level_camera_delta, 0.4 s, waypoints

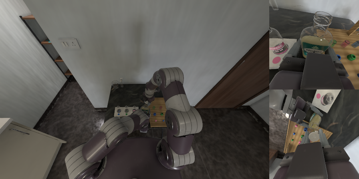R 114 690 443, -1 100 1, -60 -1 80, 34. L 104 827 448, 14 35 93, 99 0 -15, 79. Base. Head -6 49. Camera 892, 0 75 66, 100 0 0

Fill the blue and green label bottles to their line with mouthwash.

R509449499500499499466 L492466471498514484490 B500500500
